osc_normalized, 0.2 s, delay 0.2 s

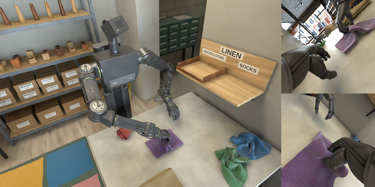R 520 61 40, 0 4 -100, 1 100 4, 10, tips 13 31 103, 18 52 105, 3 54 105, -11 50 103, -23 51 92. L 406 222 57, 34 -4 -94, -93 11 -34, 44, tips 13 -11 104, 18 -67 105, 3 -67 105, -11 -68 102, -23 -70 91. Base. Camera 1081 -341 907, -73 36 -58, 49 87 -8

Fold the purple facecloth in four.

[0.017, -0.040, 0.197, 0.118, -0.004, -0.041, 0.99, 0.000, 0.000, 0.000, 0.000, 0.000, 0.000, 0.000, 0.000, 0.000, 0.000, 0.000, 0.000, 0.000, -0.006, 0.000, 0.000, 0.000, 0.000, 0.000, 0.000, 0.000, -0.09, 0.000, 0.000, 0.000, 0.000, 0.000, 0.000, 0.000, 0.000, 0.000, 0.000, 0.000, 0.000, 0.000, 0.000, 0.000, 0.000, 0.000, 0.000]
